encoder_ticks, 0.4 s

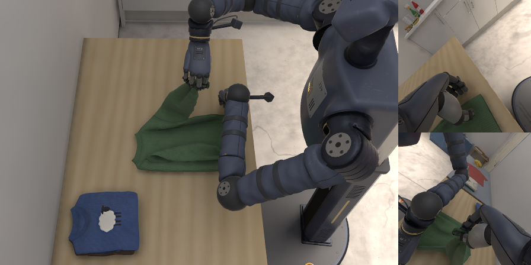R joints 61 39 -49 114 94 -85 -25, 428 -78 262, 0 0 -100, -5 100 0, 0, tips 14 37 125, 19 53 126, 6 51 127, -13 47 122, -28 49 109. L joints 47 7 -85 104 43 -68 9, 312 -149 34, -1 11 -99, -11 99 11, 42, tips 15 -18 124, 21 -75 125, 4 -75 125, -13 -76 122, -28 -78 109. Torso joints 731. Base. Camera 407 781 1327, 1 -54 -84, -100 -9 4
2741,2492,1495,3349,3117,1081,1761,0,14,37,125,19,53,126,6,51,127,-13,47,122,-28,49,109,2578,2123,1085,3229,2536,1271,2146,42,15,-18,124,21,-75,125,4,-75,125,-13,-76,122,-28,-78,109,731,0,0,2048

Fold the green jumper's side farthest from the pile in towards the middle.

2741,2492,1496,3349,3117,1082,1760,0,18,67,112,19,37,120,5,40,121,-13,48,122,-28,49,109,2577,2124,1084,3224,2536,1275,2143,42,15,-18,125,21,-76,125,4,-75,125,-12,-76,122,-27,-78,109,731,0,0,2048
